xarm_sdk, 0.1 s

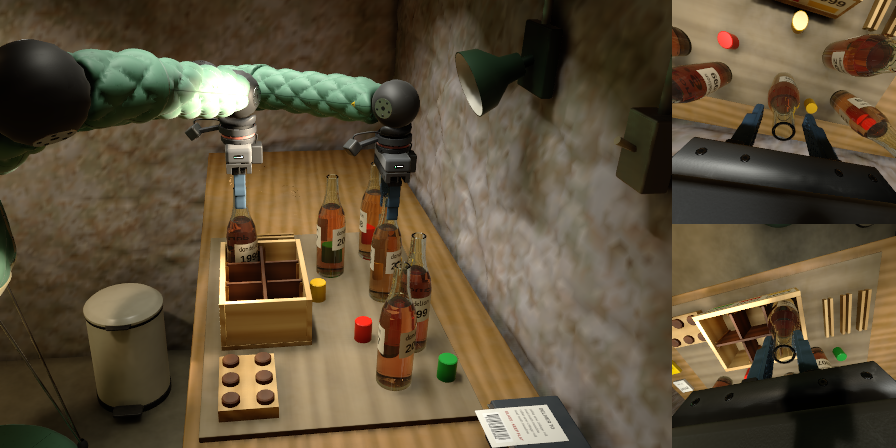R 663 -155 228, 0 0 -100, 7 100 0, 27. L 950 -214 217, 0 0 -100, 7 100 0, 55. Camera 582 -1369 756, 20 88 -43, 98 -21 3
right.set_servo_cartesian([663.4, -154.9, 227.6, -179.9, -0.2, 176.1])
right.set_gripper_position(210)
left.set_servo_cartesian([950.1, -214.5, 216.6, 180.0, -0.1, 176.0])
left.set_gripper_position(424)

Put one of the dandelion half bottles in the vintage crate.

right.set_servo_cartesian([663.1, -154.7, 227.0, -179.9, -0.3, 176.1])
right.set_gripper_position(427)
left.set_servo_cartesian([949.5, -213.9, 217.0, 179.9, -0.2, 176.0])
left.set_gripper_position(115)
